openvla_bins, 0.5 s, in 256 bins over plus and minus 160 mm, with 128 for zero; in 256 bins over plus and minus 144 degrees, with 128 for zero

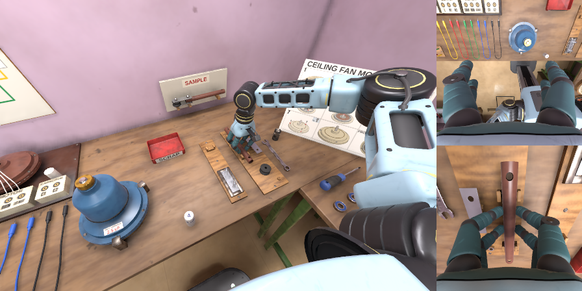R 87 3 655, 0 68 73, -90 31 -30, 15, tips 19 -15 131, 19 16 131, -19 16 131, -19 -15 131. L -370 -67 139, 0 68 73, 91 -31 29, 112, tips 19 66 131, 19 -66 131, -19 -66 131, -19 66 131. Base. Head -25 47. Camera 516, 0 -68 -73

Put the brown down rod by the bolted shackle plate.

105 110 85 128 128 128 1 128 128 128 128 128 128 128 128 128 128 128 128 128 128 128 128 128 128 255 128 128 128 128 128 128 128 128 128 128 128 128 128 128 128 128 128
